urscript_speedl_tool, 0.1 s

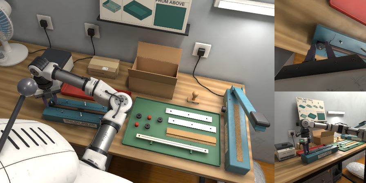R -361 867 700, 0 100 -1, 92 0 39, 32. Base. Camera 945, 4 74 67, 100 -5 0

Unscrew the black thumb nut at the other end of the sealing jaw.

speedl(in_tool([0.001, 0.000, 0.000, 0.00, -0.04, 2.08]), a=5)
rq_move(180)
set_base([0.000, 0.000, 0.00])
